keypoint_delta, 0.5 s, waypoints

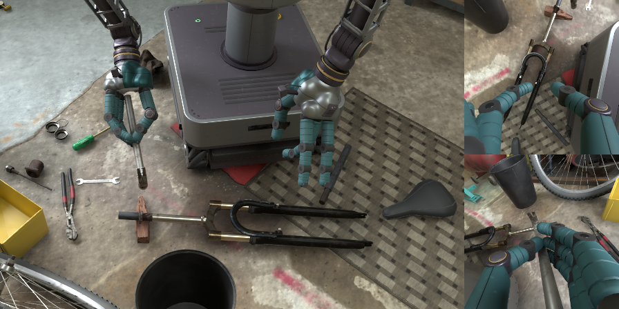R -226 1178 1053, 14 51 -85, -96 26 0, 0, tips 0 -10 230, 37 2 231, 0 13 234, -37 14 237. L 218 1050 945, -35 93 -14, -37 0 93, 40, tips 0 36 232, 37 -164 206, 0 -33 235, -37 -164 206. Camera 1402, 5 76 65, 100 -7 0

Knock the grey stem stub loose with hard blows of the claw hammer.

R503495436500496498500496498t500512494i500501500m500490496r500484494 L500500500498500504502500496t500500500i500499500m500500500r500500500
